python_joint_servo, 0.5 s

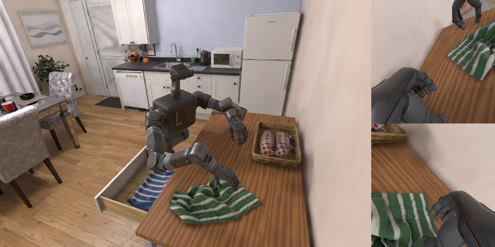R joints 74 35 -27 70 65 -86 -20, 649 -295 975, 6 5 -100, 82 57 8, 38, tips 15 20 124, 21 73 125, 4 74 125, -12 74 121, -27 76 109. L joints 83 17 -53 107 46 -96 46, 522 -6 1012, 13 -5 -99, -91 39 -14, 47, tips 15 -16 124, 21 -78 125, 4 -78 125, -12 -78 122, -27 -81 109. Torso joints 215. Base. Camera 1010 -882 1674, -63 62 -48, 72 69 -6
right.servo_j([1.295, 0.617, -0.464, 1.221, 1.129, -1.504, -0.343])
right.gripper.move(0.038)
right.move_thumb(0.015, 0.020, 0.124)
right.move_index(0.021, 0.073, 0.125)
right.move_middle(0.004, 0.074, 0.125)
right.move_ring(-0.012, 0.074, 0.121)
right.move_little(-0.027, 0.076, 0.109)
left.servo_j([1.442, 0.305, -0.933, 1.862, 0.808, -1.680, 0.798])
left.gripper.move(0.047)
left.move_thumb(0.015, -0.016, 0.124)
left.move_index(0.021, -0.078, 0.125)
left.move_middle(0.004, -0.078, 0.125)
left.move_ring(-0.012, -0.078, 0.122)
left.move_little(-0.027, -0.081, 0.109)
torso.move(0.215)
base.move(0.000, 0.000, 0.000)

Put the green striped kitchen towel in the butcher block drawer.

right.servo_j([1.445, 0.362, -0.544, 0.730, 1.098, -1.357, -0.645])
right.gripper.move(0.039)
right.move_little(-0.028, 0.076, 0.109)
left.servo_j([1.443, 0.304, -0.933, 1.863, 0.808, -1.681, 0.800])
left.move_thumb(0.015, -0.016, 0.125)
left.move_index(0.021, -0.077, 0.125)
left.move_ring(-0.013, -0.077, 0.122)
